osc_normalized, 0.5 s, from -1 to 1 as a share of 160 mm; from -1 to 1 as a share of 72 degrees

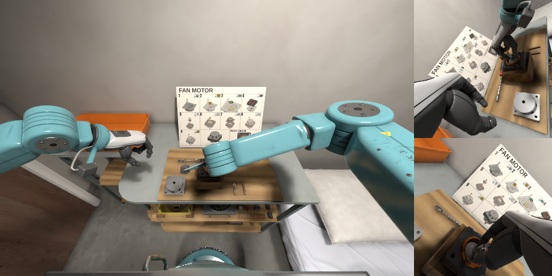R 428 -15 120, 0 0 -100, 100 -1 0, 2, tips 16 35 124, 16 59 125, 7 44 63. L 398 207 202, 0 0 -100, -77 64 0, 12, tips 15 -27 125, 15 -66 126, 6 -43 74. Base. Head 0 47. Camera 144 0 574, 68 0 -73, 0 -100 0

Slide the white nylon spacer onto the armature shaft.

[0.001, -0.001, -0.028, 0.000, 0.000, 0.000, 1.00, -0.001, -0.009, 0.003, -0.004, 0.009, 0.003, 0.000, 0.000, 0.000, 0.000, 0.000, 0.000, 0.000, 0.000, 0.000, 0.73, 0.000, 0.000, 0.000, 0.000, 0.000, 0.000, 0.000, 0.000, 0.000, 0.000, 0.000, 0.000, 0.000, 0.000]
